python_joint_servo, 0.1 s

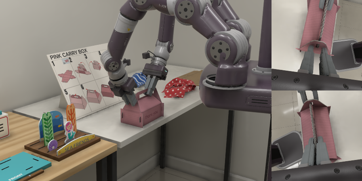R joints 17 39 14 120 83 35 9, 398 -158 112, 18 54 -82, 95 -30 1, 7. L joints -15 46 20 88 57 43 40, 436 -40 105, -16 -54 -82, -96 28 0, 18. Torso joints 751. Base. Camera -19 1342 561, 29 -92 -27, -95 -30 0
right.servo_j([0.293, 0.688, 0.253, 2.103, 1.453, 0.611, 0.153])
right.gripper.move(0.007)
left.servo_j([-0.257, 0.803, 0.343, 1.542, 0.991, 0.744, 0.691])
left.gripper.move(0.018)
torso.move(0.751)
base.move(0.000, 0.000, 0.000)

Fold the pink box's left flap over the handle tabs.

right.servo_j([0.279, 0.690, 0.258, 2.098, 1.475, 0.613, 0.148])
right.gripper.move(0.004)
left.servo_j([-0.278, 0.811, 0.350, 1.538, 1.019, 0.737, 0.687])
